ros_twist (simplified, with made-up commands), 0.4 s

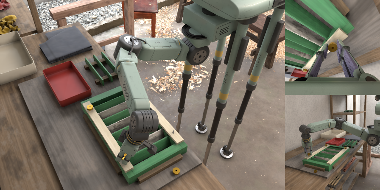R 754 240 109, 17 -27 -95, 81 59 -2, 26. Base. Camera 1007 747 981, -39 -59 -71, -83 56 0

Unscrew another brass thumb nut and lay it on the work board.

twist: {linear: {x: 0.001, y: -0.002, z: 0.001}, angular: {x: 0.10, y: 0.07, z: 0.02}}
gripper: {position: 0.000}
cmd_vel: {linear: {x: 0.000, y: 0.000}, angular: {z: 0.000}}
